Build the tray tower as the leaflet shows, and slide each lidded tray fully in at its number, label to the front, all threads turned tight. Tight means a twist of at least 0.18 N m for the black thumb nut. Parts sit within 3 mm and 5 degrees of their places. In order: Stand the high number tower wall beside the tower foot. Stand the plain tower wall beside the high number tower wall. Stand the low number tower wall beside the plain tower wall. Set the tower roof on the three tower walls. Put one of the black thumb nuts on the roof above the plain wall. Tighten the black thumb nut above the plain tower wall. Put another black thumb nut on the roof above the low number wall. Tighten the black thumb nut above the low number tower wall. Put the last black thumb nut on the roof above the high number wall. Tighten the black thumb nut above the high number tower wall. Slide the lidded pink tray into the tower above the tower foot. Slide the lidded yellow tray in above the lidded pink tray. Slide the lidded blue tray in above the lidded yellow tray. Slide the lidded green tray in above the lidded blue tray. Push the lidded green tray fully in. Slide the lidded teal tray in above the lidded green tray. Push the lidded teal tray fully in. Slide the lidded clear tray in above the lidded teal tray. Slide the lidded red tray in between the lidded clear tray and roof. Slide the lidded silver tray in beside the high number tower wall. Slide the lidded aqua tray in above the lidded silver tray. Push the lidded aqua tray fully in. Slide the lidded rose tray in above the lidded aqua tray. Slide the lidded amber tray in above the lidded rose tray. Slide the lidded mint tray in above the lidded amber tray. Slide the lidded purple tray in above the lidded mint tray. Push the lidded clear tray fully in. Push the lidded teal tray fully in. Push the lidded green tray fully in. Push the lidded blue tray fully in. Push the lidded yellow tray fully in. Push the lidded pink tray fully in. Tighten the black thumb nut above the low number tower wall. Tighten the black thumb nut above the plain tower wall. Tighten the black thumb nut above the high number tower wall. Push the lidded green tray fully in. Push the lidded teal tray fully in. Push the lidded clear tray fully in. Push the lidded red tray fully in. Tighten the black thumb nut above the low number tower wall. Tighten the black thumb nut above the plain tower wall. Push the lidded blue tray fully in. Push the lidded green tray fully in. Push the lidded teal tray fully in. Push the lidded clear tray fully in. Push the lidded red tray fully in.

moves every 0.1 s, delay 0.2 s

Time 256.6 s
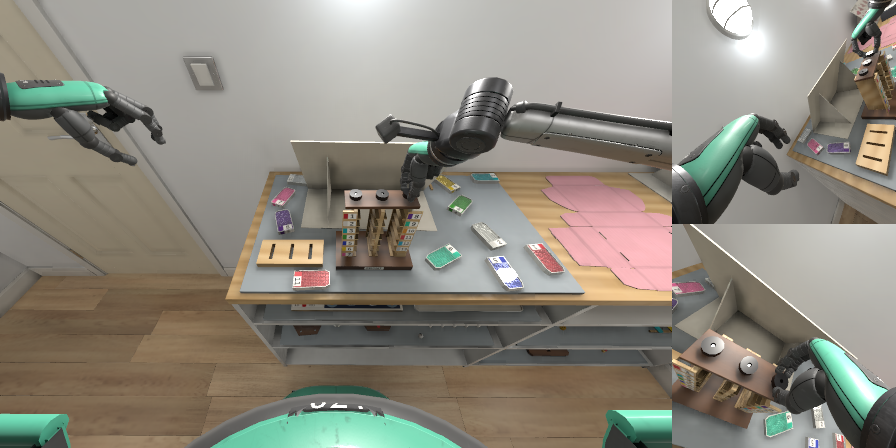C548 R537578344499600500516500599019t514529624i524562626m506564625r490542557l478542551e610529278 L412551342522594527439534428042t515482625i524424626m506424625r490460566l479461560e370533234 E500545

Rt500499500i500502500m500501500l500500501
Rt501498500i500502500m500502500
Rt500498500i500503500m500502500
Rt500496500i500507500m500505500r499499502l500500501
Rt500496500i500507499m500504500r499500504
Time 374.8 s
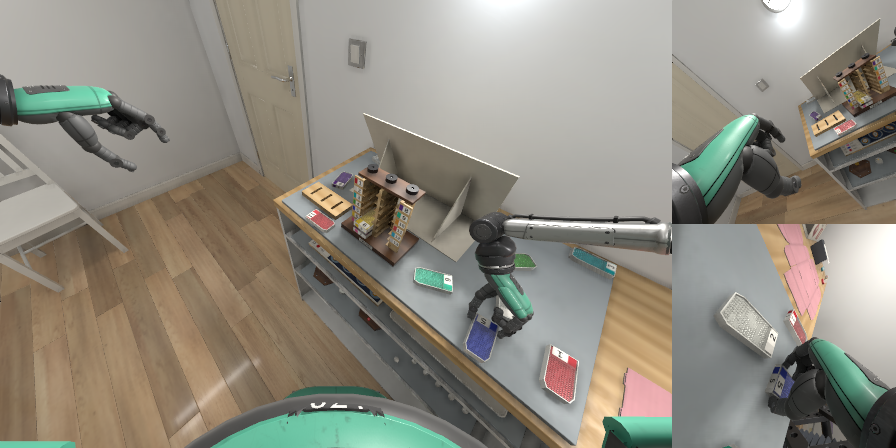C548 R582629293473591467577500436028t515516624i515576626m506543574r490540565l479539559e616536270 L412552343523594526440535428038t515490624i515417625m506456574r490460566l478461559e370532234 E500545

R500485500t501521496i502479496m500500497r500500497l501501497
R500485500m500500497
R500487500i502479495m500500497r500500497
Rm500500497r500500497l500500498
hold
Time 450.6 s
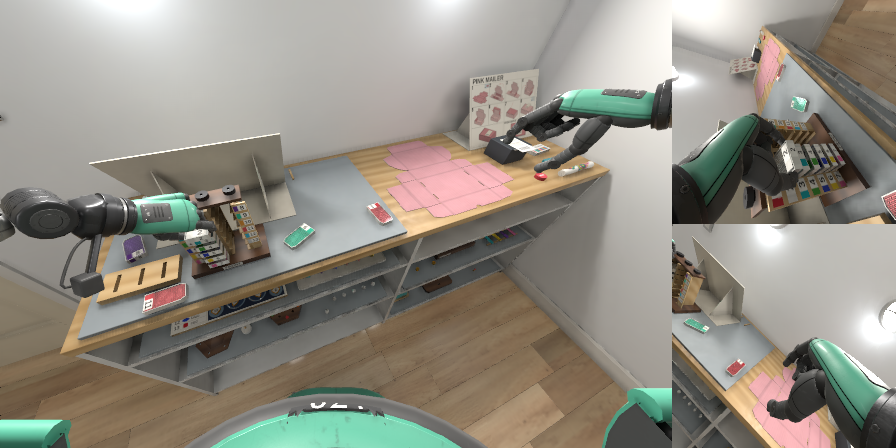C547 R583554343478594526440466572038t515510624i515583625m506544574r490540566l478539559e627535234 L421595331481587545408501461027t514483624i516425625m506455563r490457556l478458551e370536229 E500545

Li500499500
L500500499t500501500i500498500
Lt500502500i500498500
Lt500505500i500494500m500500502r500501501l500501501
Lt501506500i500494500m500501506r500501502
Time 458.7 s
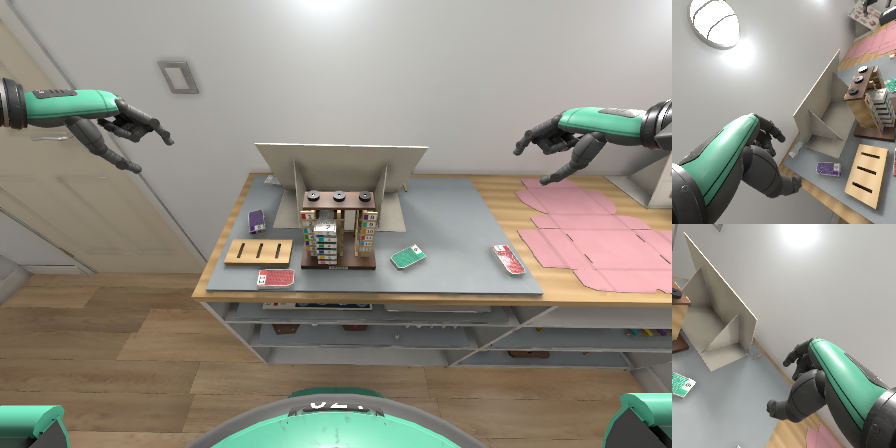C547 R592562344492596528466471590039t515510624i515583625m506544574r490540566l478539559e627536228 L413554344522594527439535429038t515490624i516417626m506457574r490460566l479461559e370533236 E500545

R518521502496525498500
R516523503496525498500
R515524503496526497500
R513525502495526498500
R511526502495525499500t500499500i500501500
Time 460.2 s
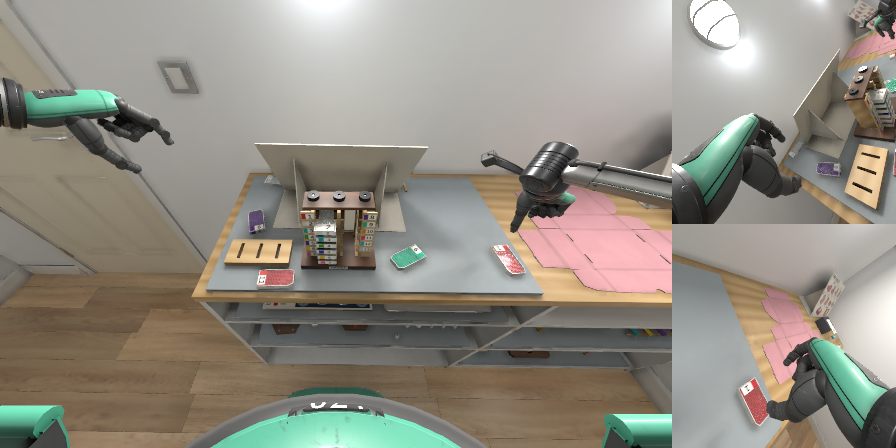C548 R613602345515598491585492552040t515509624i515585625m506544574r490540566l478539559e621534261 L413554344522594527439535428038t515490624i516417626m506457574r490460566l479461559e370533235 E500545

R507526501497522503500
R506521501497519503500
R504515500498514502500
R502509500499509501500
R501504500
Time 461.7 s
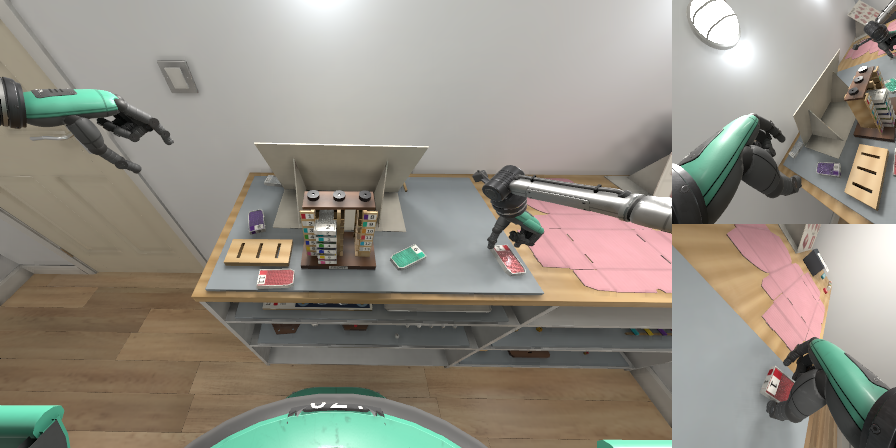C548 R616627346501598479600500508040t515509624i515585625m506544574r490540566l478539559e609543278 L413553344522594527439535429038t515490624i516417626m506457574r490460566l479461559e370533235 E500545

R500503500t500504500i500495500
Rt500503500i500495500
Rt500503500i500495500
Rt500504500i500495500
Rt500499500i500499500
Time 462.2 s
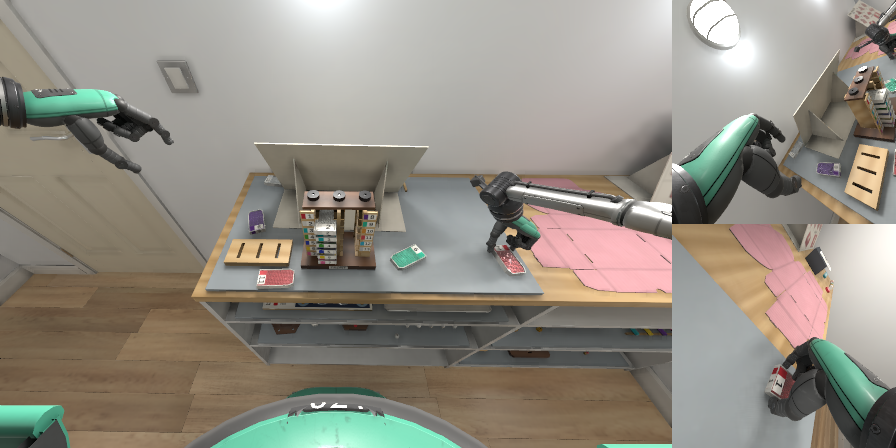C548 R616630346501598479600500508030t515515624i515576625m507544574r490540566l478539559e609544279 L413553344522594527439535429038t515490624i516417626m506457574r490460566l479461559e370533235 E500545

Rt501507499i501493499r500500499l500501499
R500498500t501515498i502485497m500500497r500500497l501501498
R500495500t502521496i503480495l501501497
R500488500i502481496m500500497r500500497
R500483500t501521496i502480496m500500497r500500497l501500498
R500484500m500500497r500500497l500500498
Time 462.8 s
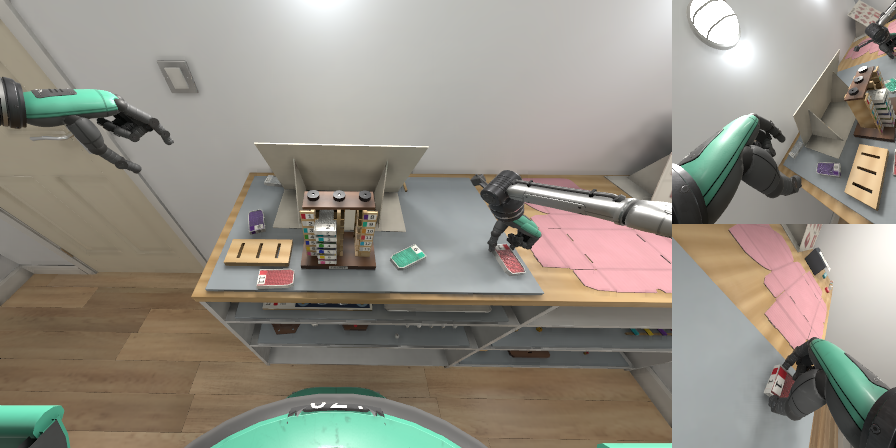C548 R616629346501598479600500508027t515517624i515574625m507544571r490540563l479540557e609544278 L413553344522594527439535429038t515490624i516417626m506457574r490460566l479461559e370533235 E500545

R500488499m500500497r500500497l500500498
R500493500
Rt502521496m500500497r500501497l500501498
R500500500
hold
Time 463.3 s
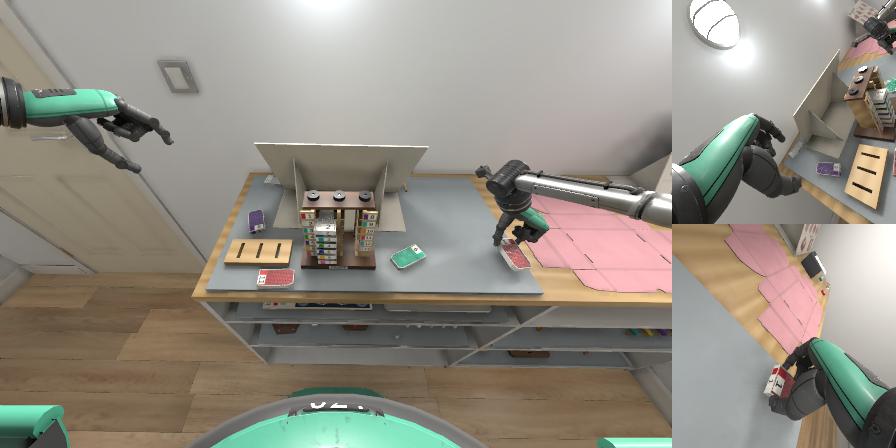C548 R616622346501598479600500508027t515517624i515574625m507544567r490540559l479540554e611542277 L413553344522594527439535429038t515490624i516417626m506457574r490460566l479461559e370533236 E500545

R499499499m500501497r499501499l500501498
R496494499500497500500
R492488498500493500500
R484479496500486500500r500501499
R477470494499480500500e512485484
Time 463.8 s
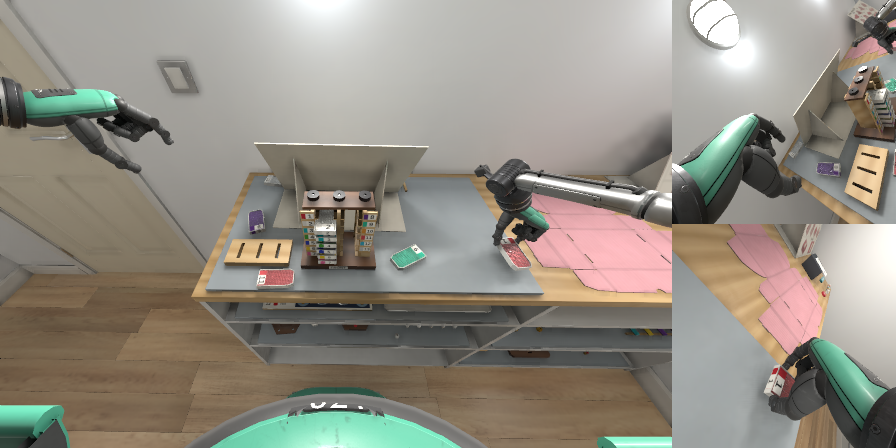C548 R615621346502598479599500511028t515517624i515574625m507545563r490541557l478542551e611541276 L413553344522594527439535429038t515490624i516417626m506457574r490460566l479461559e370533235 E500545

R472462493499475499500e512483483
R468457492499473499500e512484481
R466457491499472500500e512487480
R466456491499471500500
R466458491499471499500
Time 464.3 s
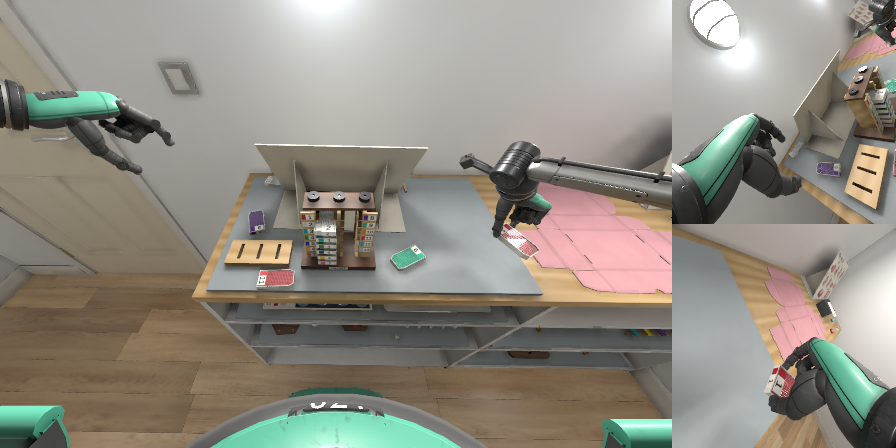C547 R599600342513598482583500555028t515517624i515574625m507545563r490542556l478542551e618533266 L413554344522594527439535429038t515490624i516417626m506457574r490460566l479461559e370534236 E500545

R464458491499471499500
R462462490499472499500
R459464489499472499500
R456468488499471500500
R454472488499471500500e499490500
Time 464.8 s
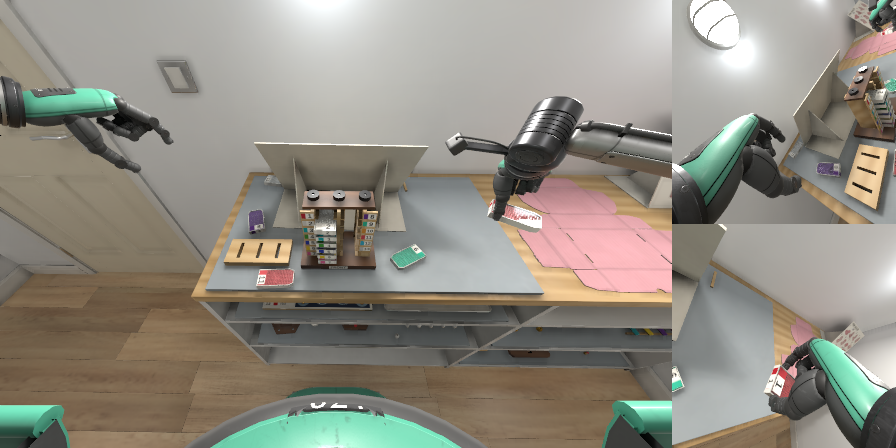C548 R582580337522597489548499588028t515517624i515574625m507545563r490542556l478542551e621529260 L413553344522594527439535429038t515490624i516417626m506457574r490460566l479461559e370533236 E500545

R452476488500472499500e498489504
R450479487500472499500e495488508
R449484486499471500500
R448487486500471500500
R448491486500472500500
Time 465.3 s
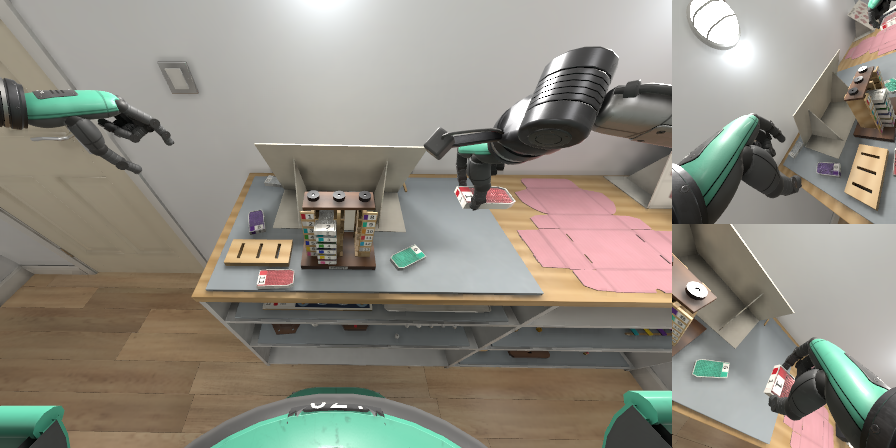C548 R557567331527596502496499600028t515517624i515574625m507545563r490542556l478542551e620524262 L413554344522594527439534428038t515490624i516417626m506457574r490460566l479461559e370533236 E500545

R448495486500472500500
R447497486500471500500e487491519
R446499486501471500500e484491521
R446502487501472500500e482495524
R447506486500472500500e480498525
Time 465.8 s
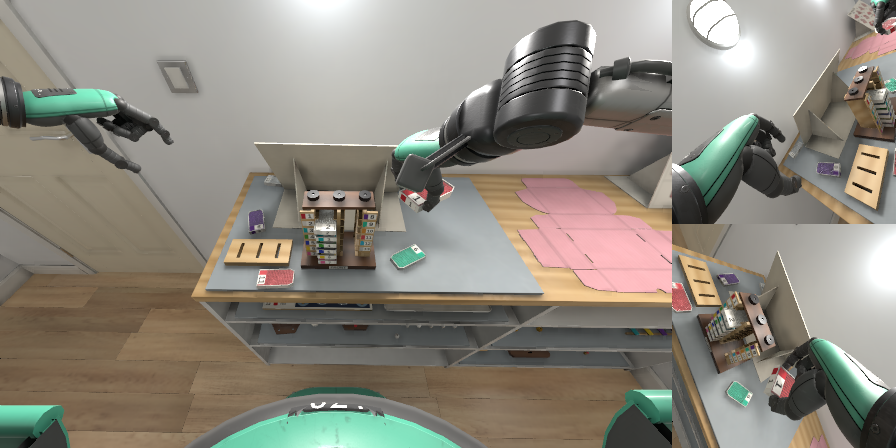C548 R528563323524596516445500584027t515517624i515574625m507545563r490542556l478542551e614520270 L413553344522594527439535429038t515490624i516417626m506457574r490460566l479461559e370534236 E500545

R449509487500471500500e479500524
R451513488501471501500e477503523
R458522490501472501500e481510520
R467530492501472501500e487515515
R478536495501474501500
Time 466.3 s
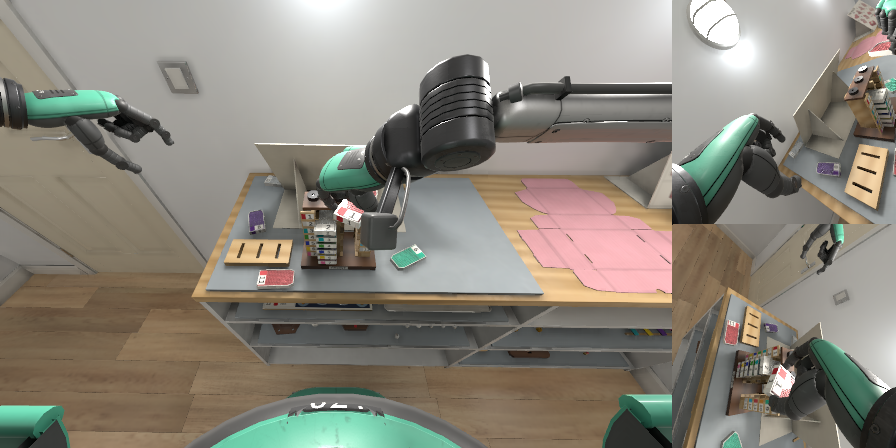C547 R501568316514595528410500544027t515517624i515574625m507545563r490542556l478542551e603519283 L413554344522594527439535428038t515490624i516417626m506457574r490460566l479461559e370534235 E500545

R488536498501478501500
R496530500500484501500
R500520500500490501500
R500510501
R500503500500499500500
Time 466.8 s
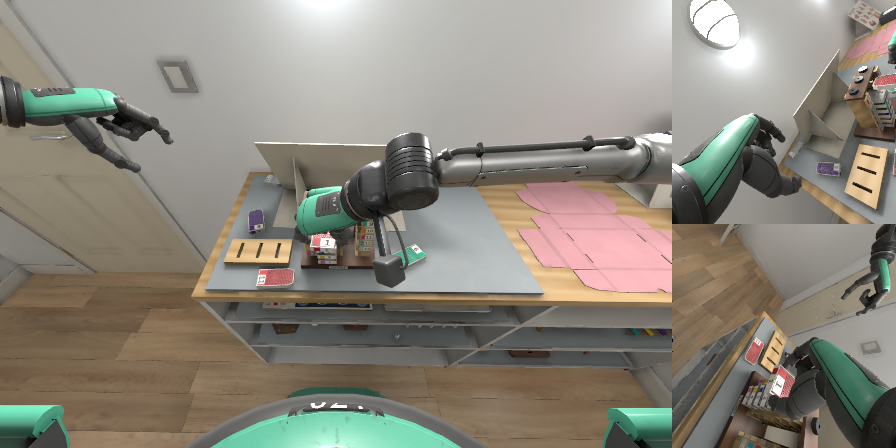C548 R492585314501595532400499505027t515517624i515574625m507545563r490542556l478542551e599527288 L413553344522594527439535429038t515490624i516417626m506457574r490460566l479461559e370533235 E500545

R500500500
Rt501520496r500501499
hold
R500500500499499500500
R500501501498499500500
R499502503498499500500
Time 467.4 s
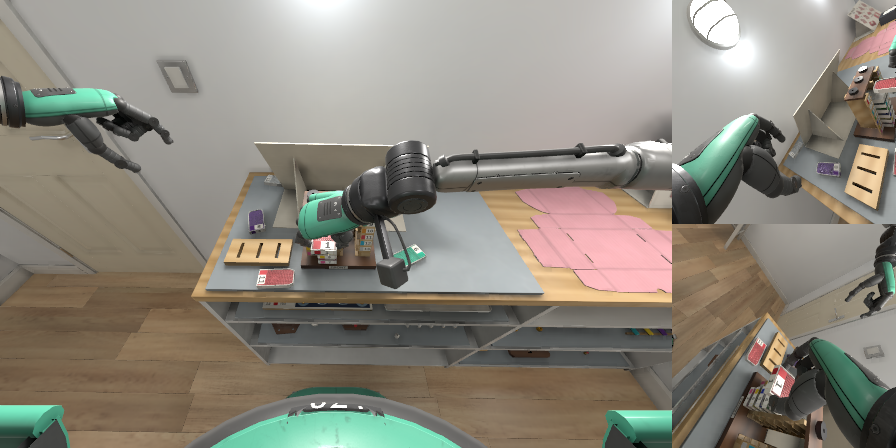C548 R492586314500595532400499503028t515517624i515574625m507545563r490543556l478542551e599528288 L413553344522594527439535429038t515490624i516417626m506457574r490460566l479461559e370533235 E500545

R499502506498498500500
R500501509
R500500510499500500500
R500500509e496496502
R500499506e498496501
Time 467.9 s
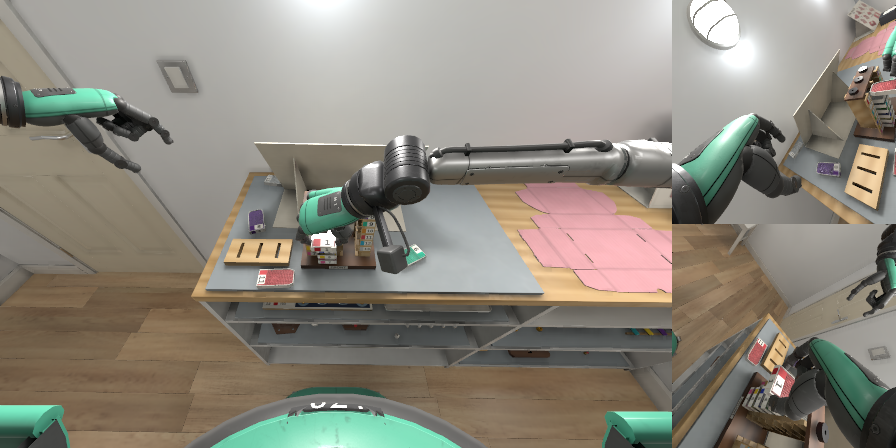C548 R492587317499596529400499500028t515517624i515574625m507545563r490543556l478542551e599529289 L413553344522594527439535429038t515490624i516417626m506457574r490460566l479461559e370533235 E500545

R500499503
hold
hold
hold
R500499504
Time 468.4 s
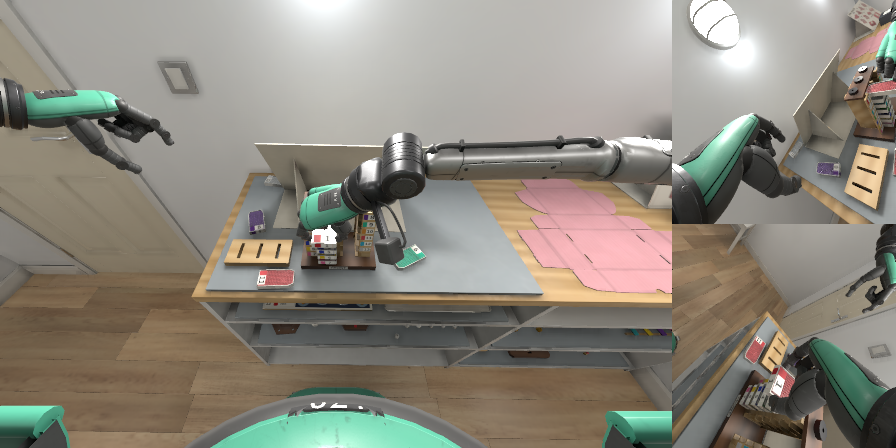C547 R492588320500596528400499501028t515517624i515574625m507545563r490543556l478542551e598529290 L413554344522594527439535429038t515490624i516417626m506457574r490460566l479461559e370533236 E500545

R500499508
R500500514
R501500518
R501500519
R500500518
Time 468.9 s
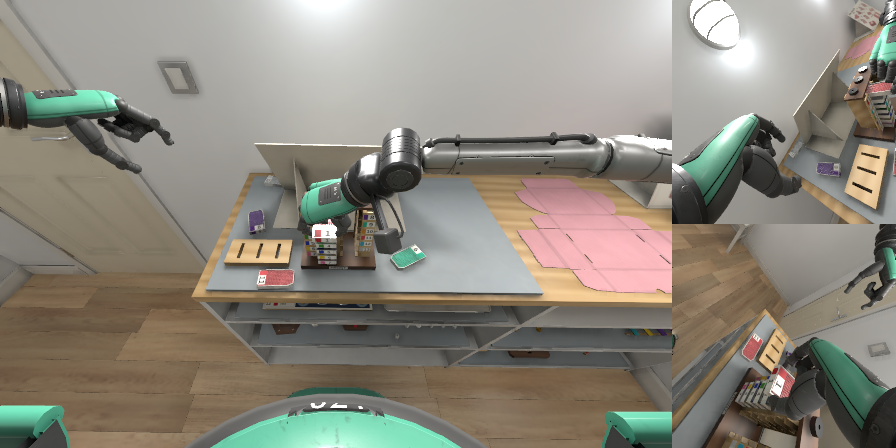C547 R492588324500596528400500501028t515517624i515574625m507545563r490543556l478542551e597529290 L413554344522594527439535429038t515490624i516417626m506457574r490460566l479461559e370533236 E500545

R500501514
R500501509t499516497i502485497
R500500504t500505499i501495499
Rt500499500i500501500
Rt500499500i500501500
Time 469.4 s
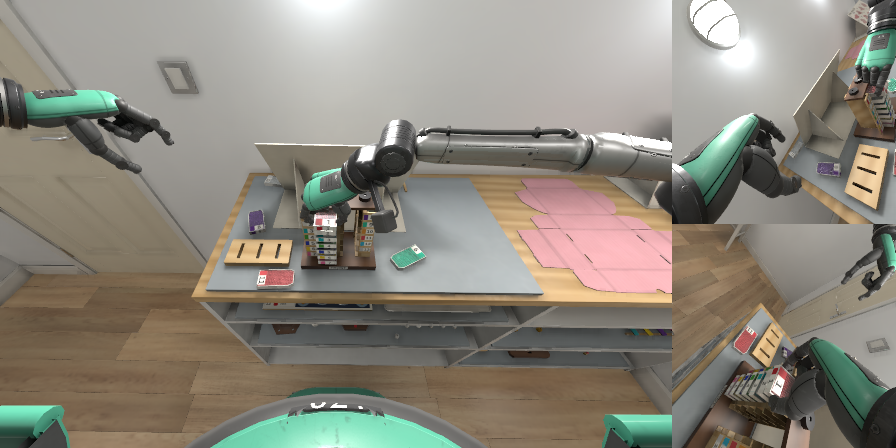C547 R492588332500596528400500501028t515517624i515574625m507545563r490543556l478542551e595530292 L413554344522594527439535429038t515490624i516417626m506457574r490460566l479461559e370533235 E500545

Rt500499500i500502500
Rt500498500i500502500
Rt500495500i500507500m500500502r500499501l500499501
Rt500494500m500499506r500499502
Rt500497500m500498507r500498506l501498505
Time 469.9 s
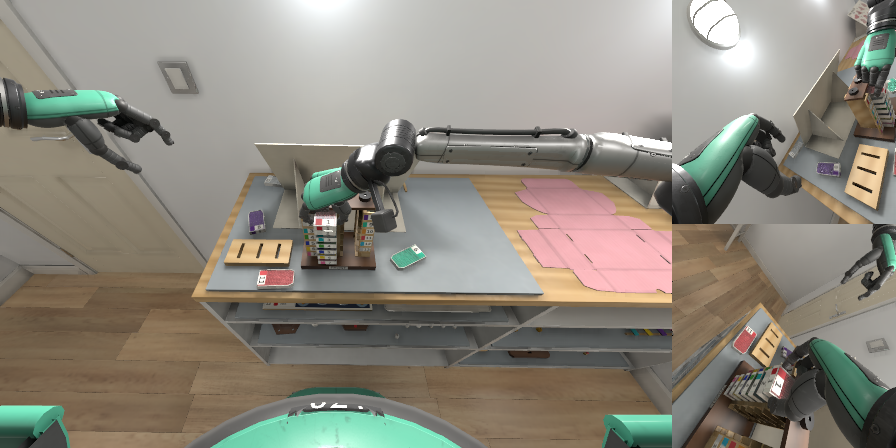C547 R492588332500596528400500501032t515514624i515578625m507545563r490543556l478542551e595530292 L413554344522594527439535429038t515490624i516417626m506457574r490460566l479461559e370533235 E500545

Rm500499507r500499505l501499504
Rm500500506l501498504
Rr500500502l500500504
Rr500500502l500500504
Rr500500502
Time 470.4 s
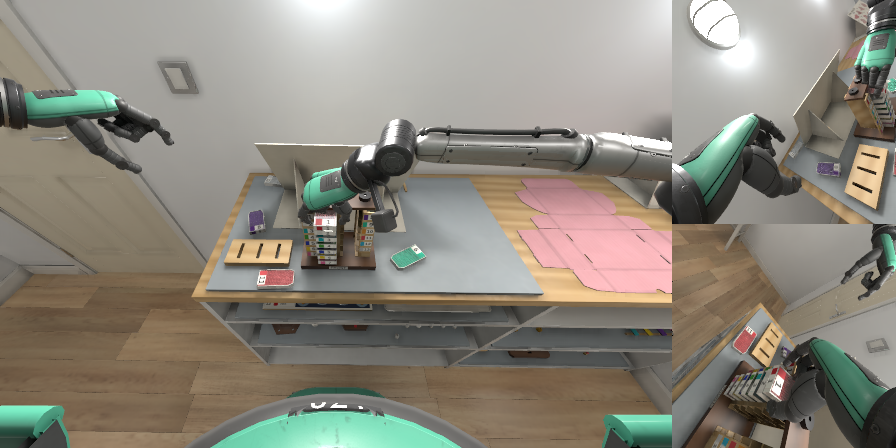C547 R492588332500596528400500501038t515510624i515583625m507543573r490541562l479539556e595530292 L413554344522594527439535429038t515490624i516417626m506457574r490460566l479461559e370533236 E500545

R500499499r500500502
R500500494r500500502
R500500489r500500502
R501500485
R504501482e506497495
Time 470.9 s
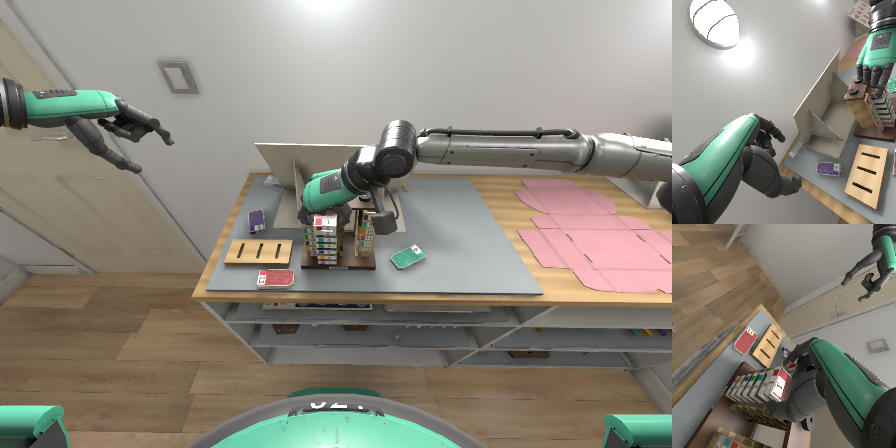C548 R492588330500596528400500501038t515510624i515583625m507544574r490541565l478539560e595530291 L413554344522594527439535429038t515490624i516417626m506457574r490460566l479461559e370533235 E500545

R511504486e512497491
R517506494
R517505501
R514503505
R508499509500501499500
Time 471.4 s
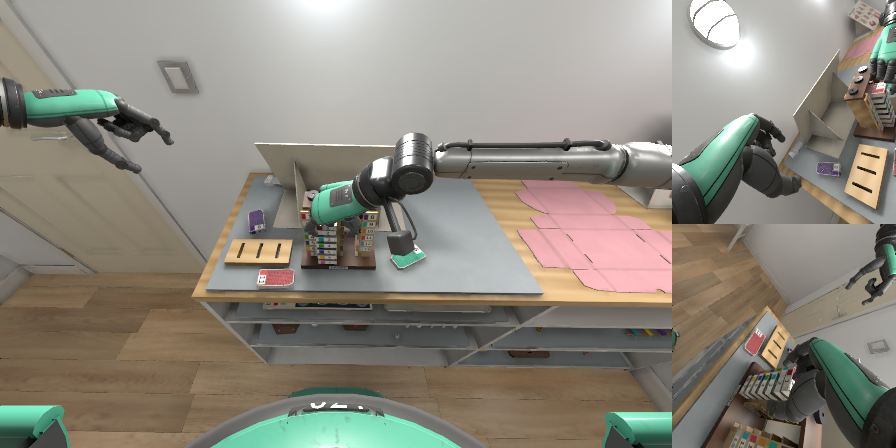C547 R497590324500596529400499501038t515510624i515583625m507544574r490541566l478539560e600530288 L413554344522594527439535429038t515490624i516417626m506457574r490460566l479461559e370533236 E500545

R503497511
R500498508500500500500
R500499504
R500499501
R500499498
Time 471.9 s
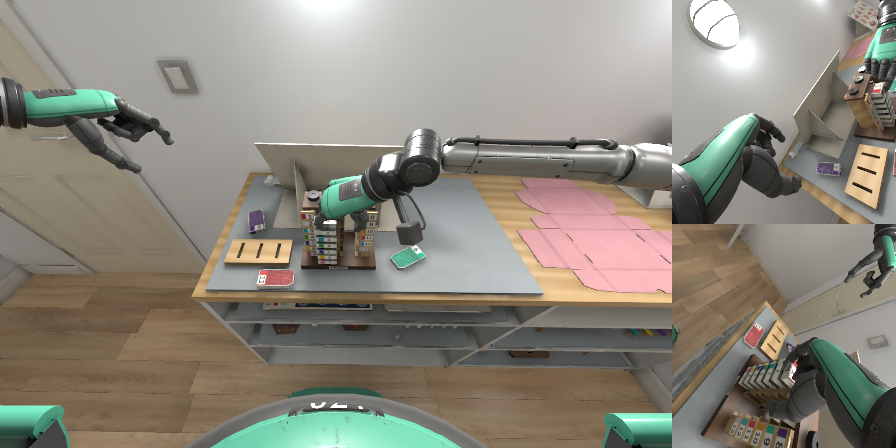C548 R500590328500596528400500501038t515510624i515583625m507544574r490541566l478539560e602530286 L413554344522594527439535429038t515490624i516417626m506457574r490460566l479461559e370533235 E500545

R500500495
R500500492
R500497487
R500493481
R500491481
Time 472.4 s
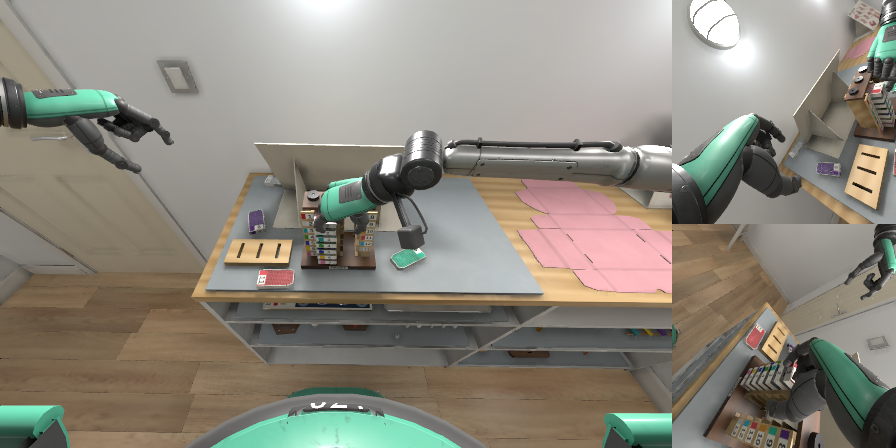C548 R500589326500596529400500501038t515510624i515583625m507544574r490541566l478539560e603530286 L413554344522594527439535429038t515490624i516417626m506457574r490460566l479461559e370533235 E500545

R499492484
R499496491
R500499497
hold
hold
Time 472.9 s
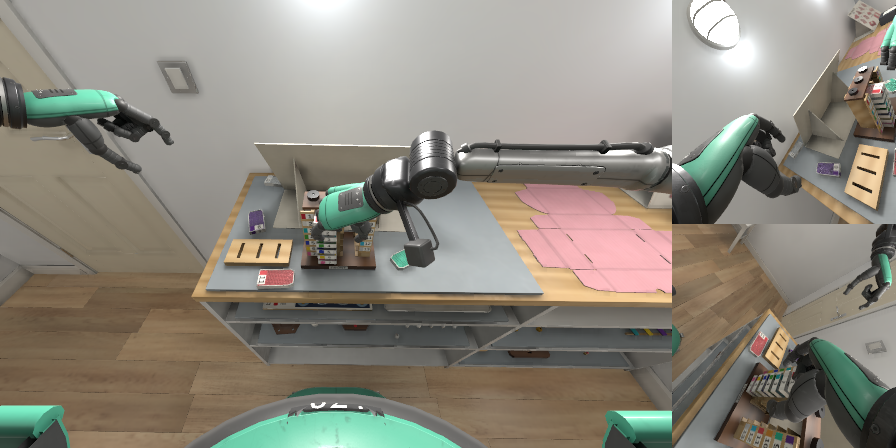C547 R500586318500596529400500501038t515510624i515583625m507544574r490541566l478539560e605529284 L413554344522594527439535429038t515490624i516417626m506457574r490460566l479461559e370533236 E500545

R506498502
R513495504e508495491
R524490506
R534486509
R542484512499501500500
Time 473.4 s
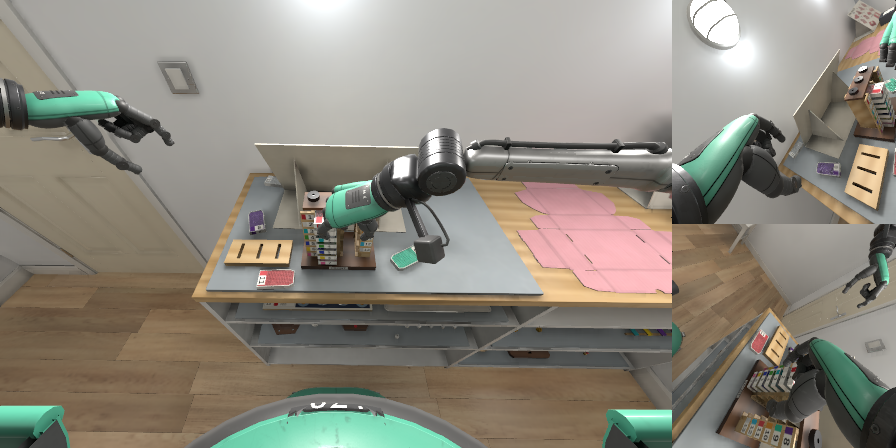C547 R505585320500596529400500501038t515510624i515583625m507544574r490541566l478539560e609529280 L413554344522594527439535429038t515490624i516417626m506457574r490460566l479461559e370534235 E500545

R547482514499502501500
R549481514498505503500
R549481515497509504500
R549481515496514506500
R549481514496517508500
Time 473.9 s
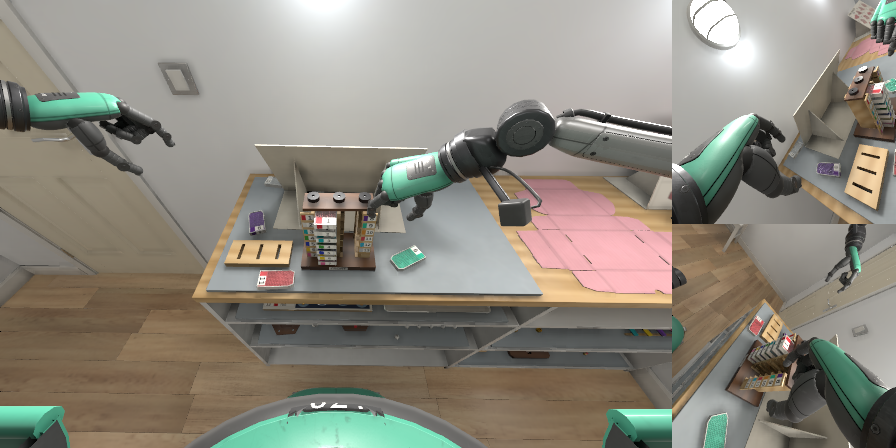C547 R527576326498596527400496507038t515510624i515583625m507544574r490541566l478539560e618530266 L413554344522594527439535429038t515490624i516417626m506457574r490460566l479461559e370534235 E500545

R549481514496519509500
R550481514496519509500
R550482514496519510500
R550482514497519510500
R549481514499519510500
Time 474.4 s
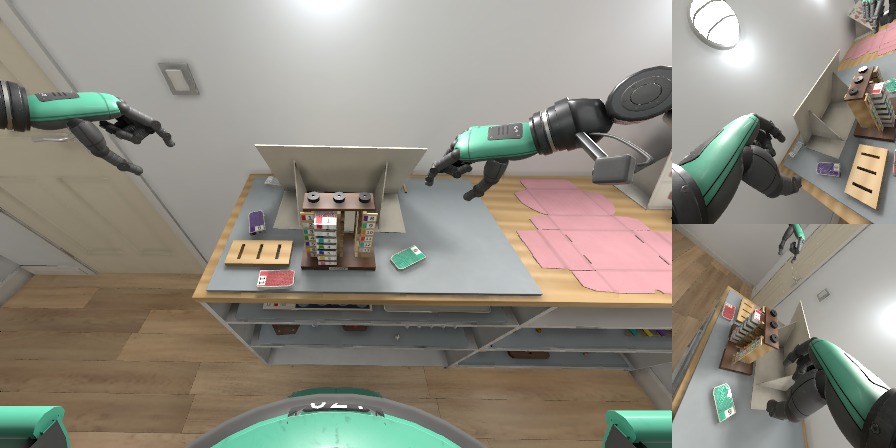C547 R553566334491597521410483539038t515510624i515583625m507544574r490541566l478539560e625532248 L413554344522594527439535429038t515490624i516417626m506457574r490460566l479461559e370534236 E500545

R548481514500519510500
R545484512500517509500
R539486510500515508500e501504489
R528489508500511506500e500504493
R517493505500507504500e500503497
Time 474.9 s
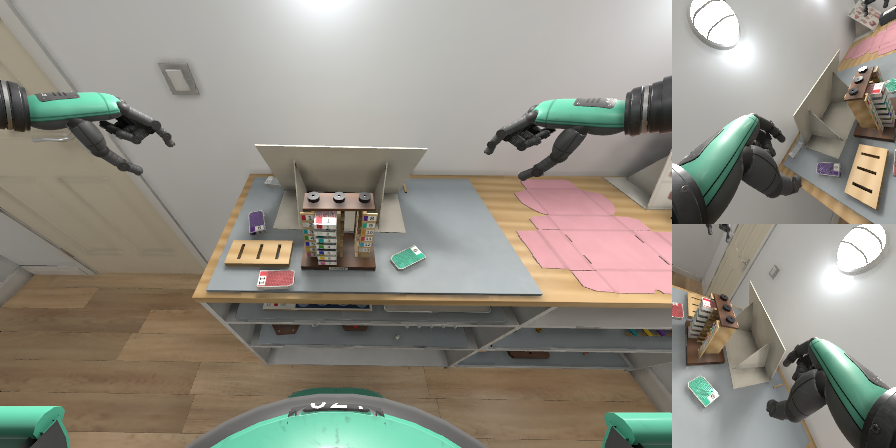C547 R578557342480595524432469567038t515510624i515583625m507544574r490541566l478539560e627533236 L413554344522594527439535429038t515490624i516417626m506457574r490460566l479461559e370534236 E500545

R507496502
hold
R500500500
hold
hold
B500501494
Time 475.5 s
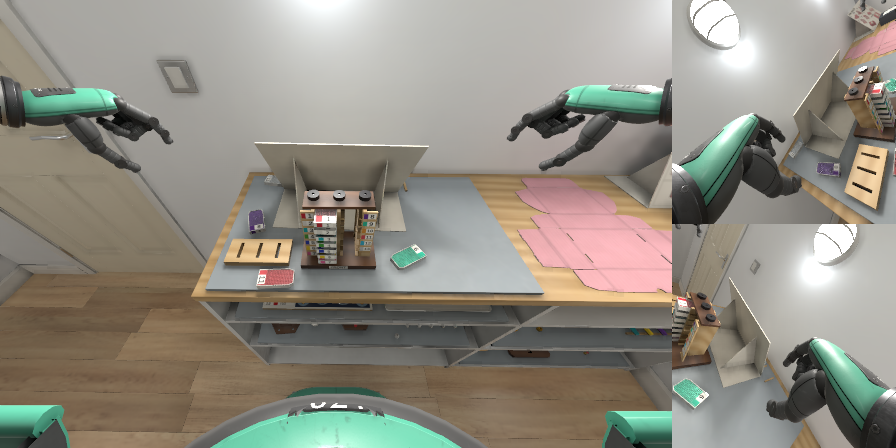C548 R585553343478594526440466572038t515510624i515583625m507544574r490541566l478539560e627533234 L413553344522594527439535429038t515490624i516417626m506457574r490460566l479461559e370533236 E500545

B499504484
B498506472
B497508461
B496510451
B495512442
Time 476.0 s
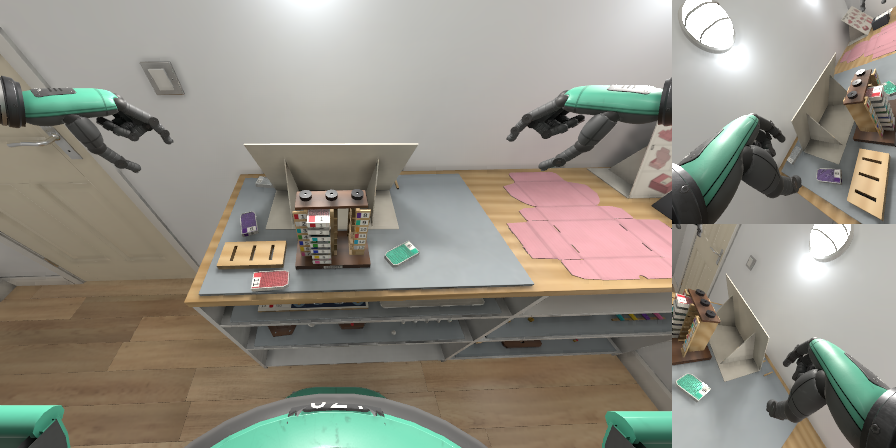C548 R585553343478594526440466572038t515510624i515583625m507544574r490541566l478539560e627533236 L413553344522594527439535429038t515490624i516417626m506457574r490460566l479461559e370533234 E500545

B495514435
B495515429
B495516425
B494516422
B494517421
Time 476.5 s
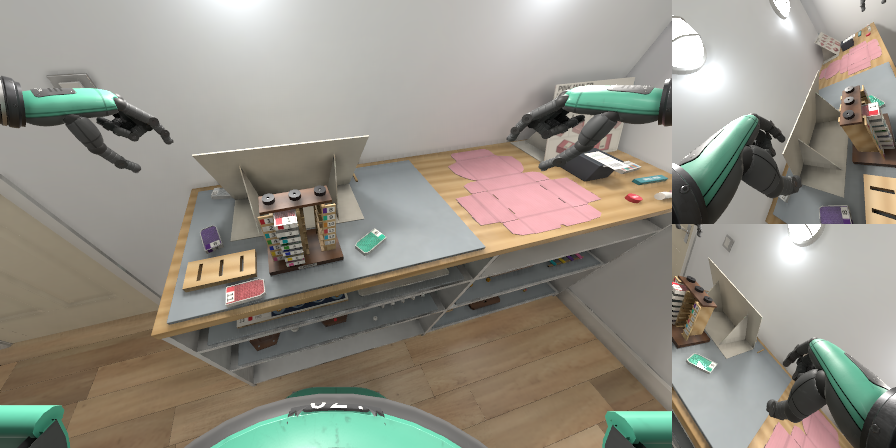C548 R585553343478594526440466572038t515510624i515583625m507544574r490541566l478539560e627533238 L413553344522594527439535429038t515490624i516417626m506457574r490460566l479461559e370533232 E500545

B495517422
B495516425
B495514429
B495513436
B496512444
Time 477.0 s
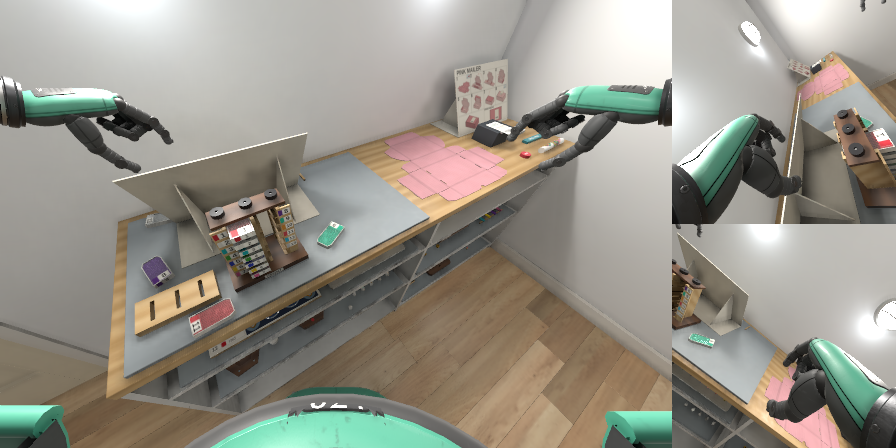C548 R585553343478594526440466572038t515510624i515583625m507544574r490541566l478539560e627533238 L413553344522594527439535429038t515490624i516417626m506457574r490460566l479461559e370533233 E500545

B496510453
B497508462
B498505474
B499503486
hold
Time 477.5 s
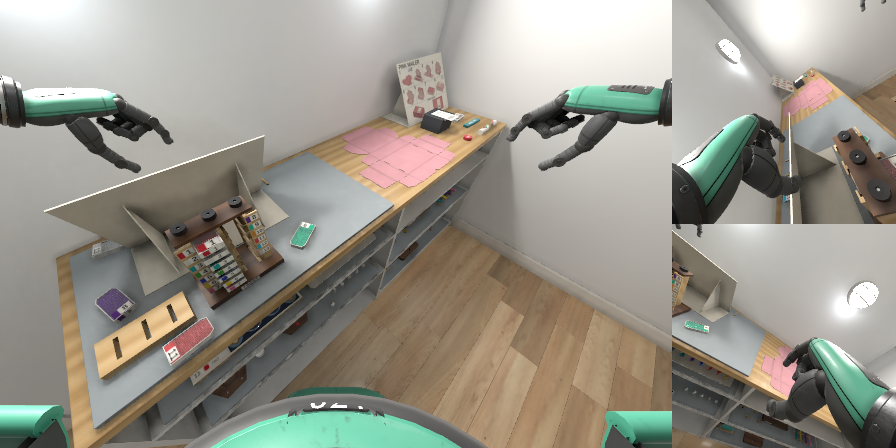C548 R585553343478594526440466572038t515510624i515583625m507544574r490541566l478539560e627533236 L413553344522594527439535429038t515490624i516417626m506457574r490460566l479461559e370533235 E500545

hold
hold
hold
hold
L494500500
L486500500
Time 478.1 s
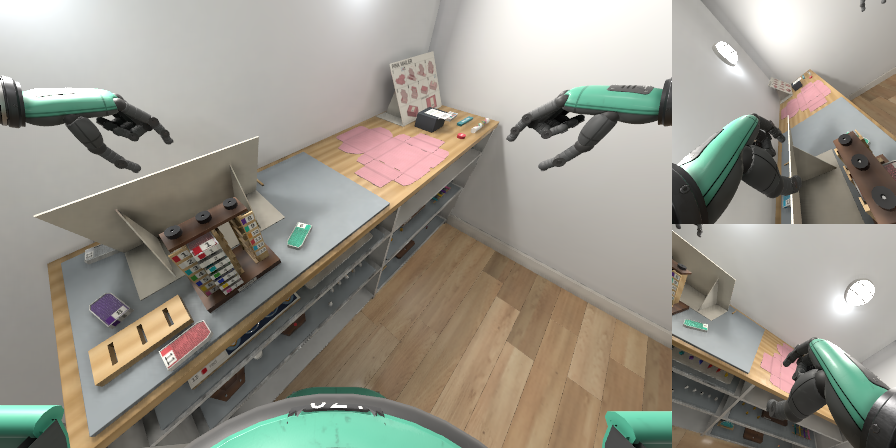C548 R585553343478594526440466572038t515510624i515583625m507544574r490541566l478539560e627533234 L413553344522594527439535429038t515490624i516417626m506457574r490460566l479461559e370533235 E500545

L474500500
L463501500
L455504500
L451508499t500501500
L450514499499497500500
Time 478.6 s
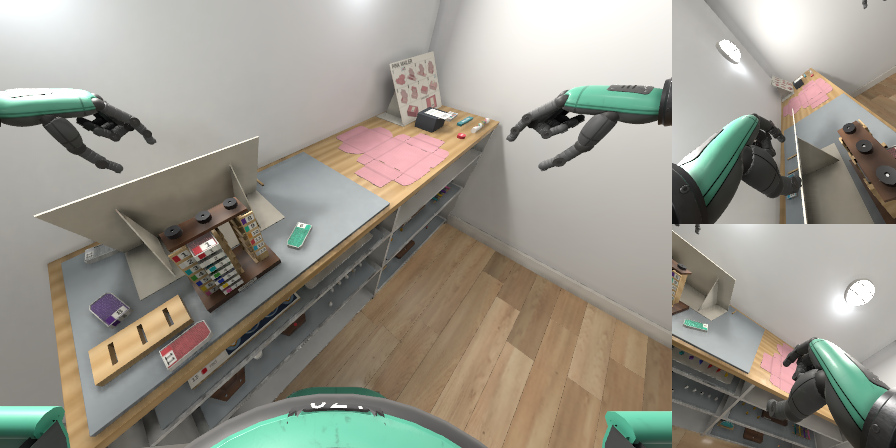C548 R585553343478594526440466572038t515510624i515583625m507544574r490541566l478539560e627533234 L403553344522594527439535429038t515490624i516417626m506457574r490460566l479461559e370534234 E500545

L453520499498494500500i500499500
L457527498496489501500
L460531497495484501500
L462535497493479500500
L464537497493477499500t500501500
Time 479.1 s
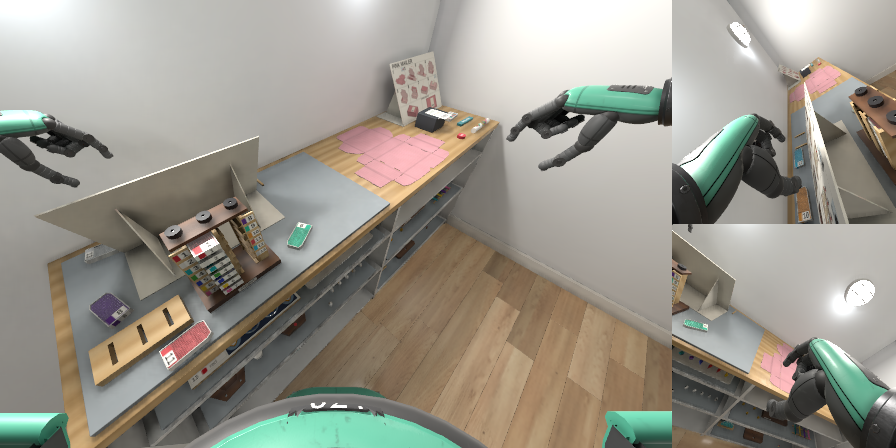C548 R585553343478594526440466572038t515510624i515583625m507544574r490541566l478539560e627533234 L377562343520595526446533422039t515490624i515416626m506457574r490460566l479461559e370534233 E500545

L465539497493476499500
L465539497492476498500
L465539497493476498500
L465539498493476497500
L465539498493476496500
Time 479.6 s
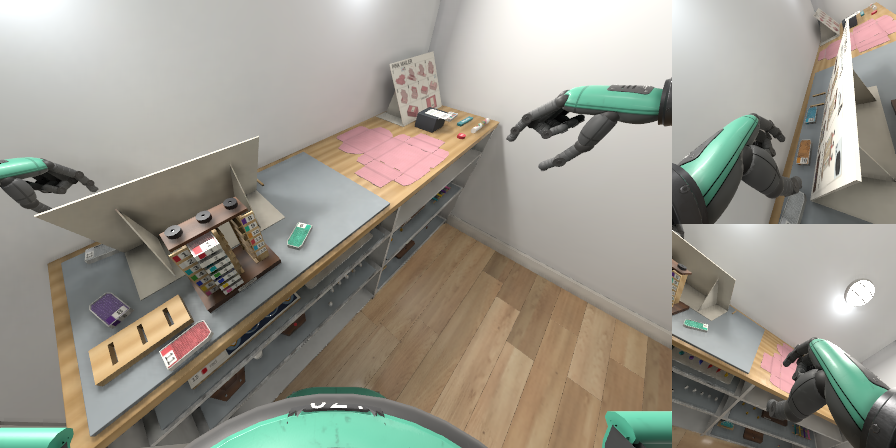C548 R585553343478594526440466572038t515510624i515583625m507544574r490541566l478539560e627533234 L355585341513597518488520403040t515491624i515416626m506457574r490460566l479461559e370535230 E500545

L465539497494475496500
L465540497495475496500
L465539497495476495500
L468536498495478495500
L472531498496481496500
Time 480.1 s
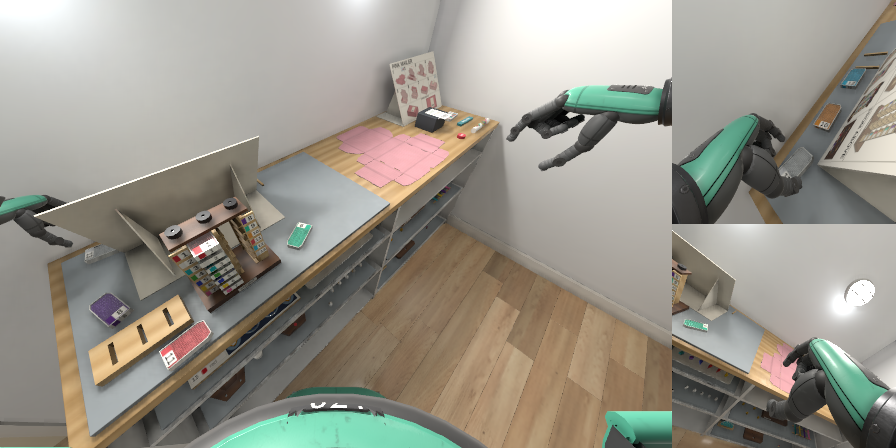C548 R585553343478594526440466572038t515510624i515583625m507544574r490541566l478539560e627533234 L338604339513598513529509405040t515491624i515416626m506457574r490460566l479461559e370536236 E500545

L479522498498486497500
L487513499499491498500
L494506500
hold
hold
